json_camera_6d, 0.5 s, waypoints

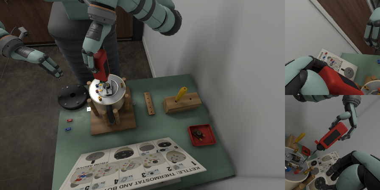R -292 -71 459, 31 61 73, 86 14 -49, 19, tips 12 23 105, 18 55 106, 3 55 105. L -133 -96 405, -8 47 88, 30 -83 47, 36, tips 11 -13 104, 19 -61 106, 4 -61 105. Base. Camera 693, 8 -49 -87
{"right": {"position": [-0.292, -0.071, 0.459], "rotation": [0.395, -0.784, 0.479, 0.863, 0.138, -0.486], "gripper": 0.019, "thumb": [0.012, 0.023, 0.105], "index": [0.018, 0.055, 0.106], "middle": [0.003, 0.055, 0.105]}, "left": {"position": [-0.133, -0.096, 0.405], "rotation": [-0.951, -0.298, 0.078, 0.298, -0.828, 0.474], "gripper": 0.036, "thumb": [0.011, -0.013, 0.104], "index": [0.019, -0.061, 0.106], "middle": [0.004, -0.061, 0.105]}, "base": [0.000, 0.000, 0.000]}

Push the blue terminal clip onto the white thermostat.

{"right": {"position": [-0.292, -0.071, 0.459], "rotation": [0.395, -0.784, 0.479, 0.863, 0.138, -0.486], "gripper": 0.019, "thumb": [0.012, 0.023, 0.105], "index": [0.018, 0.055, 0.106], "middle": [0.003, 0.054, 0.106]}, "left": {"position": [-0.131, -0.098, 0.400], "rotation": [-0.996, -0.017, -0.088, -0.027, -0.880, 0.475], "gripper": 0.019, "thumb": [0.007, -0.046, 0.093], "index": [0.017, -0.038, 0.097], "middle": [0.004, -0.048, 0.101]}, "base": [0.000, 0.000, 0.001]}
